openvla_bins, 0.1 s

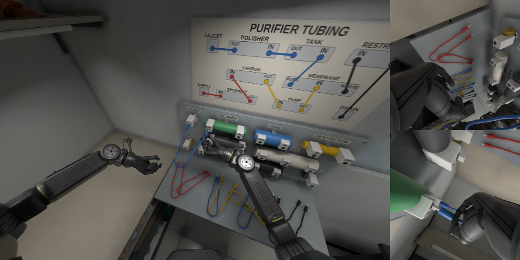R 42 21 576, -54 -84 -10, -68 36 64, 0, tips 14 38 91, 15 52 92, 5 38 53, -9 36 47, -18 35 43. L -151 143 584, 100 -9 -1, -8 -74 -67, 15, tips 14 -20 91, 14 -58 92, 6 -37 63, -8 -34 55, -18 -33 50. Base. Head 0 44. Camera 746, 0 -72 -69

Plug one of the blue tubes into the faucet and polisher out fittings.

129 127 129 128 128 128 0 128 128 128 128 128 128 128 128 128 128 128 128 128 128 128 128 128 128 128 128 128 47 128 128 128 128 128 128 128 128 128 128 128 128 128 128 128 128 128 128 128 128
